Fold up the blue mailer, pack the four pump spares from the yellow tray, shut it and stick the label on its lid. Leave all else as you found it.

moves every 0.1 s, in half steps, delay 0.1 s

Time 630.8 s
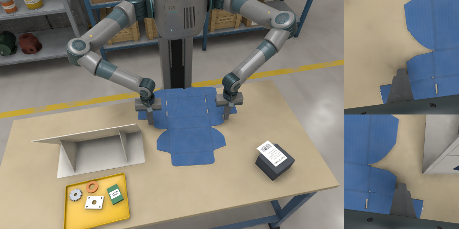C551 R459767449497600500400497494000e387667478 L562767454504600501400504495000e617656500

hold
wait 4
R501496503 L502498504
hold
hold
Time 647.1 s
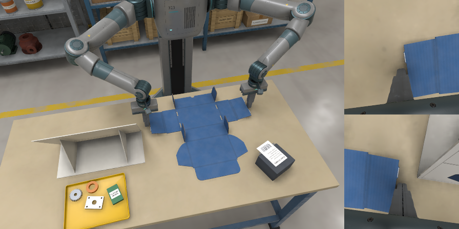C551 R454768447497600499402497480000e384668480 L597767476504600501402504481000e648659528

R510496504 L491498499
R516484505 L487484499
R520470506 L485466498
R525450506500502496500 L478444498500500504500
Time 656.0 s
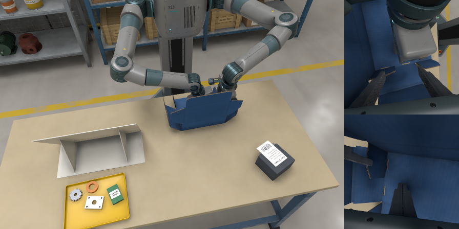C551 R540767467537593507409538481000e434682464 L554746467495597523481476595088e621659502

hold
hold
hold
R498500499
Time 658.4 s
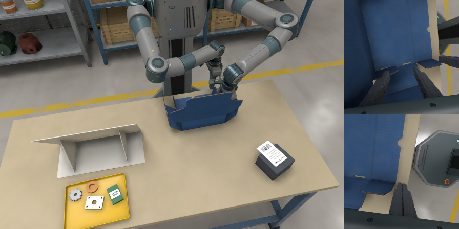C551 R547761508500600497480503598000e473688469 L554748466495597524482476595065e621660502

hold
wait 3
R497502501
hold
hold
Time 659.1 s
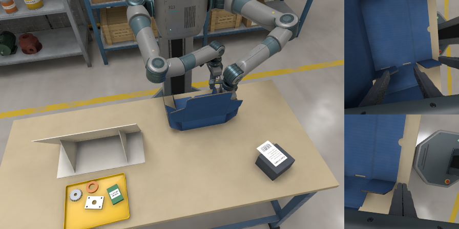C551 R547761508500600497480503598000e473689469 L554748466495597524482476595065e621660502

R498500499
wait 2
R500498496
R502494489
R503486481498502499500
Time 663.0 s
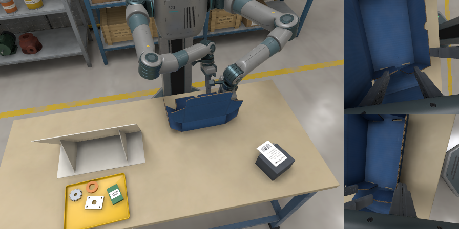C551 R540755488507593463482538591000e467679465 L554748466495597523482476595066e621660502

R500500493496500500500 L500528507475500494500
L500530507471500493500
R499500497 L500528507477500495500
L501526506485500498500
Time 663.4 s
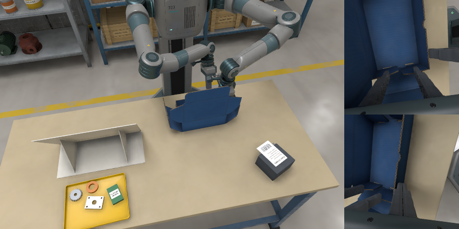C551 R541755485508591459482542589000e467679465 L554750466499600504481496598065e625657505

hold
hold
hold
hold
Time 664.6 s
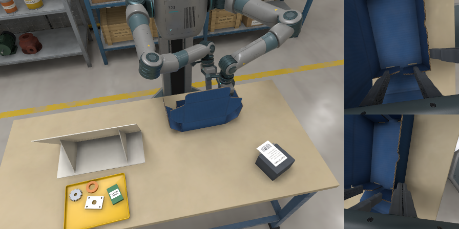C551 R540754486508591459482541589000e467678465 L554750465500600500481500598064e625657505

R436448533511494505500
R419436522509486508500
R408426489503468514500
R403420455495454518500e382404489
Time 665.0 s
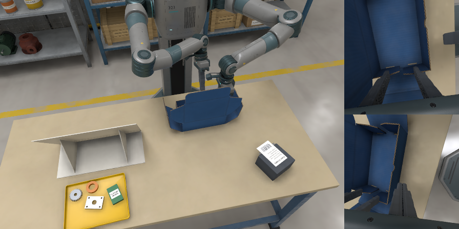C551 R527743490508593465473536589000e455670463 L554750465500600500481500598064e625657505

R400416437489444521500e371394498 Le499512497
R401416435486440522500
R401424435486438522500
R399440436486438522500
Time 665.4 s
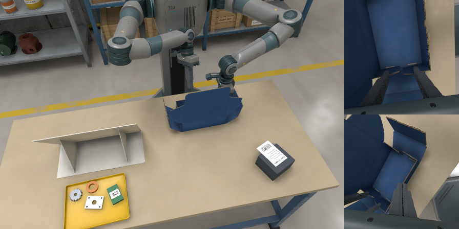C551 R509729478510591461439537570000e431652463 L554750465500600500481500598064e625657505

R398460433486440522500
R396480432486440522500e340478550
R396504432486440522500e345498558
R394524432486440522500e351514567
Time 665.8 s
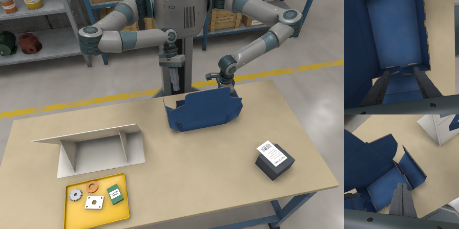C551 R493724467513590458416532543000e409647469 L554750465500600500481500598064e625657505

R395546434486440522500e361532570
R395560434486438522500e369542576
R400568437486438522500e386542575
R409570442487442520500e409536568
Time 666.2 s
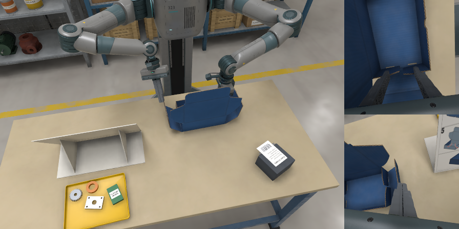C551 R474733455518588457403522505000e383651482 L554750465500600500481500598064e625657505

R446568461490460515500
R487562483495478508500
R515546498
R521530504
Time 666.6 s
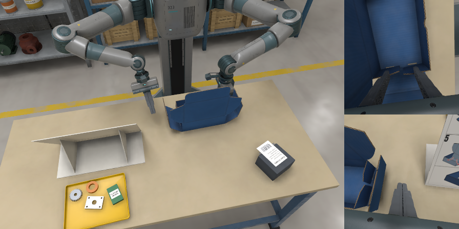C551 R465745448521588457403514481000e372658490 L554750466500600500481500598064e625657505

R514516504
hold
hold
hold
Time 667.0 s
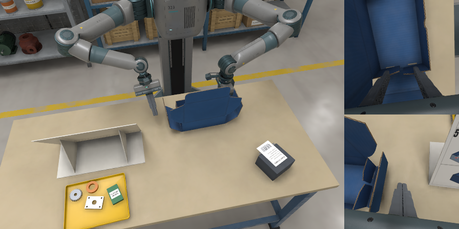C551 R468748449521588457403514481000e374661488 L554750466500600500481500598064e625657505

hold
hold
R503498499
hold
R503498499
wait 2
R502498501500500500540
R502498501500500500540
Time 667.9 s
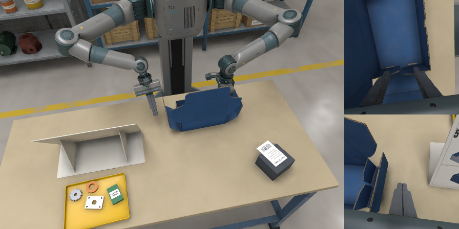C551 R468748449521588457403514481000e374660487 L554750466500600500481500598064e625657505

R502498501500500500540
R502498501500500500515
hold
hold
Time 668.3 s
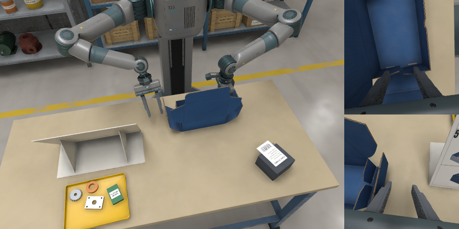C551 R468748449521588457403514481054e374660487 L554750466500600500481500598064e625657505

R512500500
R527498498496500500500
R546494503490500496500
R562486511481502488500
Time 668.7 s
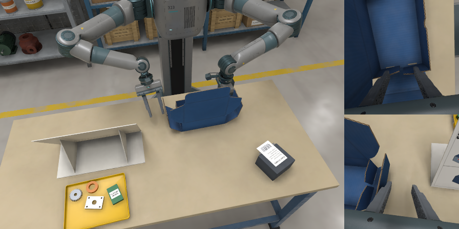C551 R470748448522587455403514481054e376661486 L554750466500600500481500598064e625657505

R572482517476504482500e537538471 Le503516499
R581482521472506477500e544552468
R588492522476506478500e557560463
R589508524485504479500e566564464
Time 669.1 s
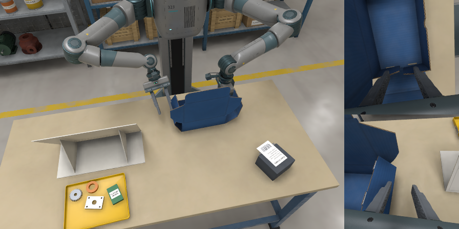C551 R485745451530575441405523481054e385670480 L554750466500600500481500598064e625657505

R587516520494500484500
R578518519497500493500
R563524516497498508500
R547540511497498524500
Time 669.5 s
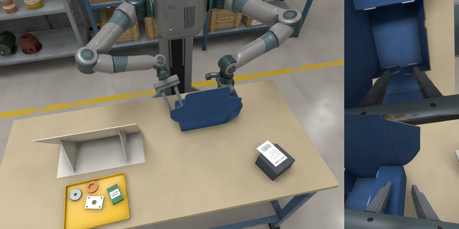C551 R497747454534571438406528481053e394677475 L554750466500600500481500598064e625657505

R522554507495498535500
R494560501493500538500
R479554499493500533500
R479542496497500524500
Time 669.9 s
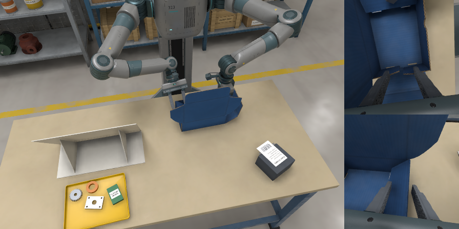C551 R500757454518574435402507480054e413681468 L554750466500600500481500598064e625657505

R487526499499500513500
hold
hold
hold
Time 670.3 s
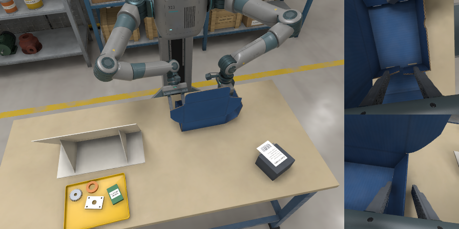C551 R498760454514574434402501480054e415683467 L554750466500600500481500598064e625657505

R500502500499500502460 L501526510500500500492
R500504500499500502460
R497506501499500502460
R494506498500502500478
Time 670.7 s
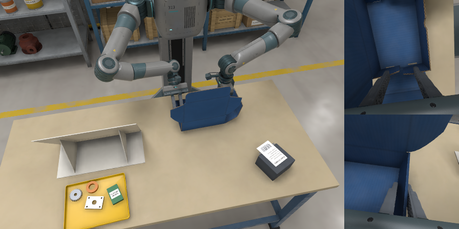C551 R498761454514574434402500480014e415683467 L554750466500600499481500598064e625657505

R502506501500500500500
R504506500 L504522505
R504506500 L504500509
L502474515
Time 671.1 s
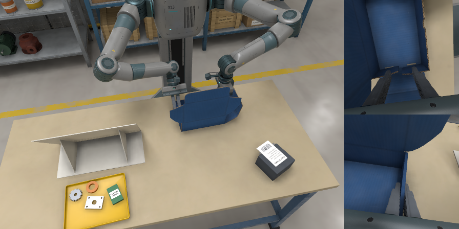C551 R497762454514574434402500480009e415683467 L554750466500600500481500598056e625657505

R504508500 L500444519
L496416517e507448511
L489386510e498428511
L484360506e491416511
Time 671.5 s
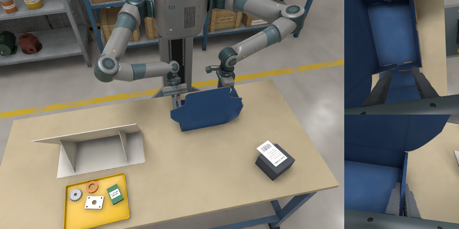C551 R498762454513574434402500480008e415683467 L553737469500600499481501598056e627649507

L482342505e489414514
L482338505e483412515
L475350491
L462368471503500499500
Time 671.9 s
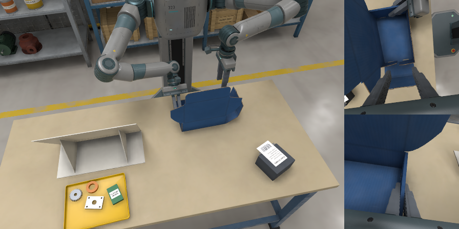C551 R498762454513574434402500480008e416683467 L551712470500600499481501598056e625636510

L447404442504500500500
L435434416507498500500
L427460399509498501500e388494438
Re501498498 L422470391507500500500e377504436
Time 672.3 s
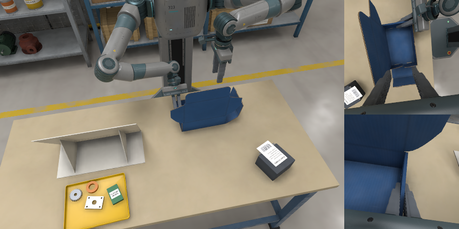C551 R498762454513574434402500480008e416683467 L539694456499600504480496598056e609627503

L424476392506500502500e369506441
L427476399504500500500
L444482420503498502500
L462488445
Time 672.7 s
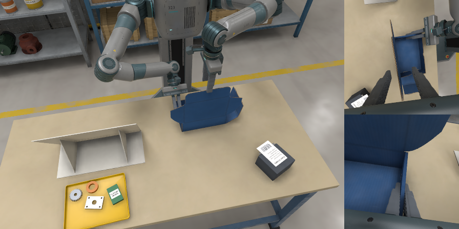C551 R498762454513574434402500480008e416683467 L526690438499600509480491598056e586628493

L480494471
hold
R501506503
hold
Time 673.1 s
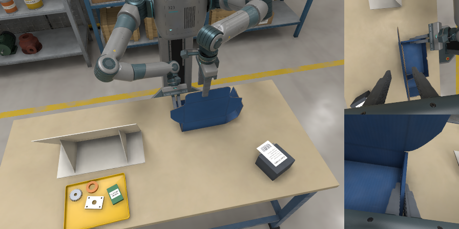C551 R498762454513574434402500480008e416683467 L524689434498600509480491598056e581629492

hold
hold
hold
L501500510497500498500
L500504519492502497500
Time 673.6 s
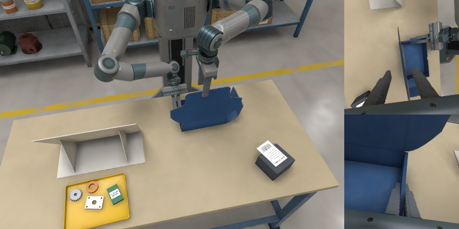C551 R498762454514574434402500480008e416683467 L524689434498600508480492598056e582629492

L499518523489502498500
L499534523489502498500
L500554514
L501566506e510530492
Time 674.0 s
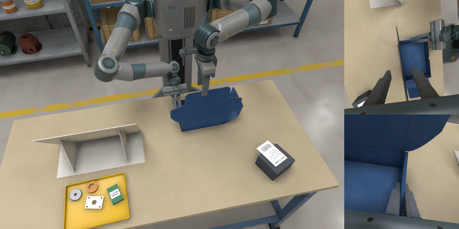C551 R498762454513574434402500480008e416683467 L523694438500600501481499598056e587629493

L502570501
L500564500
L499550502
L501536503
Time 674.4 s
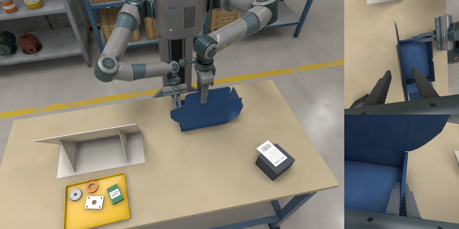C551 R498762454513574434402500480008e416683467 L523706437500600502481498598056e588635492

hold
hold
L501500503
hold
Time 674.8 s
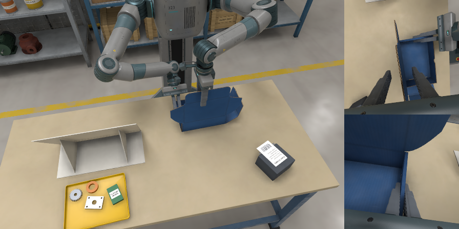C551 R498762454513574434402500480008e416683467 L523709437500600502481498598056e589636491

hold
L501498503500500500460
L502498501498500499460
L502498501498500499464
hold
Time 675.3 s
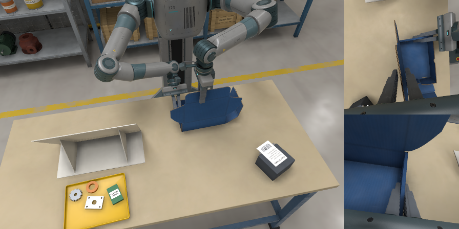C551 R498762454513574434402500480008e416683467 L524709437500600501481499598004e589636491

L501500503
hold
L502500497
L504502486497500501500
L508504469494500498500
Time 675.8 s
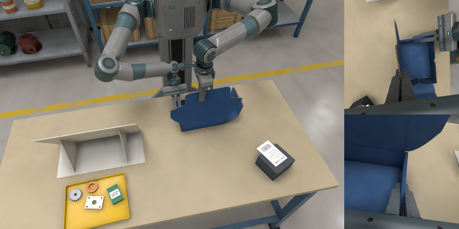C551 R498762454513574434402500480008e416683467 L524709437500600501480499598002e588637491

L512508451489500498500
L515514436479500496500e489506495
L518524424464500494500e498500499
L520536420450500489500
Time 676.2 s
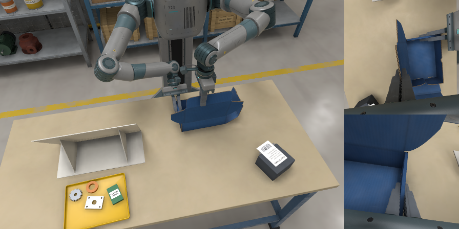C551 R498762454513574434402500480008e416683467 L525710430501600497480504598002e586638490

L519548422439500487500
L519556429435500487500
L515562439438500486500
L512562451442500487500
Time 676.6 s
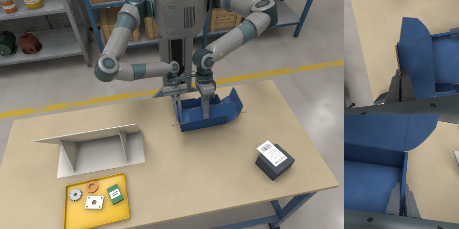C551 R498762454513574434402500480008e416683467 L528717416508593463481537591003e589638491

L509560463446500487500
L505534484467502493500e491522492
L500492507500502500500
L496458528527500505500
